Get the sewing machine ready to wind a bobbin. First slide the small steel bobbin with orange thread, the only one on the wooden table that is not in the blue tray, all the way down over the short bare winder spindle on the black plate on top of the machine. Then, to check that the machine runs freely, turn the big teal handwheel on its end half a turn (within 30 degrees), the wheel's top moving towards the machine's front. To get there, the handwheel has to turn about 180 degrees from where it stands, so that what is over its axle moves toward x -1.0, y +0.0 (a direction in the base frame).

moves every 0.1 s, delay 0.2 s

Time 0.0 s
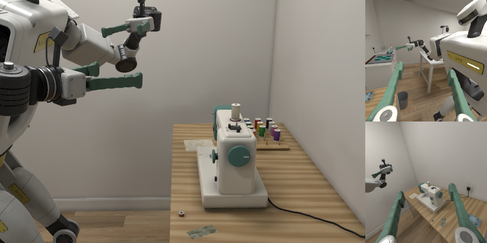C519 R463549464561507579579505439124e359592412 L445538584466507406407510535124e430580700

hold
R501506504
R504515509500500500460
R507527515500500500460
R509537522500500500460
R510543525499500501460
R511545526498500502460
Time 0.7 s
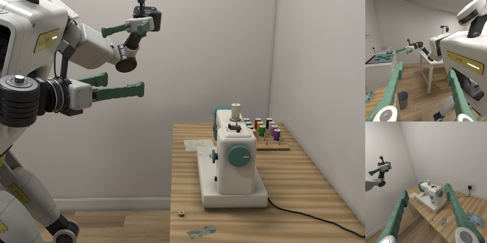C519 R465558469561507579579505439097e358595414 L445538584466507406407510535124e430580700

R511545525495501504467
R512546525491502507500
R512546524488502509500e512497495
R511546524487502509500
R512546524487502509500
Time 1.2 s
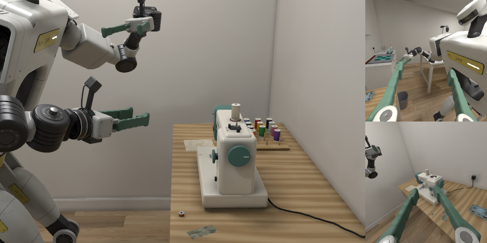C519 R472583483561519577578505437042e357600419 L445538584466507406407511535124e430580700

R512547523488502509500
R512546523488502510500
R513546523488502510500
R513546522487502509500e540506504
R513546522487502509500e542511511
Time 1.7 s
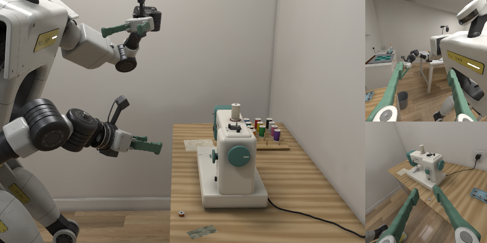C519 R478608497557546568575504434042e369599416 L445538584466507406407511535124e430580700

R513545522488502509500e544512517
R513545521488502509500e544513522
R513546522490502508500
R514545522492501506500
R513545522495501504500
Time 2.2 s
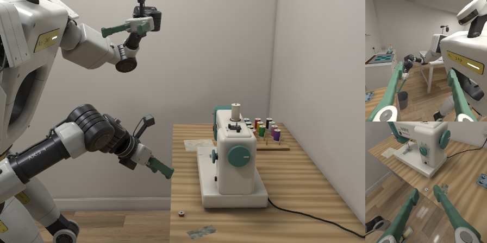C519 R485633509550568554573501431042e391605423 L445538584466507406407510535124e430580700

R513545522
R514545521
R514545520
R513542517e493518527
R512536514
